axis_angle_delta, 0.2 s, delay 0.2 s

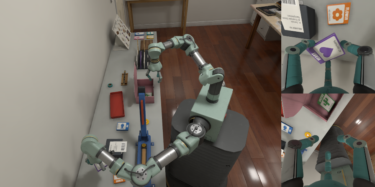R 445 -117 282, -3 0 -100, -85 -53 2, 57, tips 0 -37 146, 32 18 146, -32 18 146. L 478 548 146, 7 -7 -99, -90 43 -10, 76, tips 0 45 147, 41 -24 147, -40 -23 146. Base. Camera -39 842 1175, 39 -60 -69, -87 -49 -7

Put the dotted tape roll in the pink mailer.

right position: -0.1 -0.2 0.0; rotation: 0.92 -0.38 -0.01 0.1; gripper: 5.8; thumb: 0.0 0.0 0.0; index: 0.0 0.0 0.0; middle: -0.1 0.0 0.0
left position: -0.1 -0.2 0.2; rotation: 0.77 -0.64 -0.05 0.2; gripper: 6.2; thumb: 0.0 -0.7 -0.1; index: -1.5 0.5 -0.3; middle: 1.6 0.5 -0.3
base: -0.3 -5.3 7.1
